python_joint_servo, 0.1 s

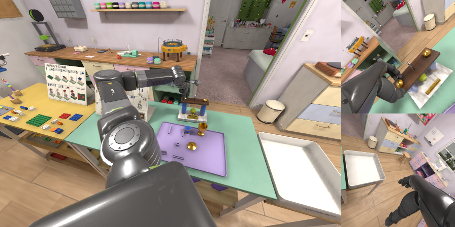R joints 97 50 -62 113 -107 100 -124, 456 -209 381, 0 0 -100, 100 0 0, 96, tips 15 -12 123, 21 106 124, 4 106 125, -13 107 122, -28 104 102. L joints 97 98 -102 98 61 -58 49, 376 625 164, 0 0 -100, -77 -64 0, 28, tips 15 -25 124, 24 -68 126, 6 -68 126, -10 -40 65, -22 -40 57. Torso joints 338. Base. Head 66 42. Camera 31 78 615, 30 67 -68, 91 -41 -1
right.servo_j([1.690, 0.881, -1.091, 1.973, -1.863, 1.740, -2.156])
right.gripper.move(0.096)
right.move_thumb(0.015, -0.012, 0.123)
right.move_index(0.021, 0.106, 0.124)
right.move_middle(0.004, 0.106, 0.125)
right.move_ring(-0.013, 0.107, 0.122)
right.move_little(-0.028, 0.104, 0.102)
left.servo_j([1.696, 1.719, -1.782, 1.719, 1.068, -1.005, 0.858])
left.gripper.move(0.028)
left.move_thumb(0.015, -0.025, 0.124)
left.move_index(0.024, -0.068, 0.126)
left.move_middle(0.006, -0.068, 0.126)
left.move_ring(-0.010, -0.040, 0.065)
left.move_little(-0.022, -0.040, 0.057)
torso.move(0.338)
base.move(0.000, 0.000, 0.000)
head.move(1.147, 0.738)

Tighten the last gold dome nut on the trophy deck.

left.servo_j([1.664, 1.607, -1.766, 1.724, 0.915, -1.311, 1.413])
left.gripper.move(0.027)
left.move_thumb(0.015, -0.026, 0.124)
left.move_ring(-0.010, -0.040, 0.066)
left.move_little(-0.022, -0.040, 0.059)
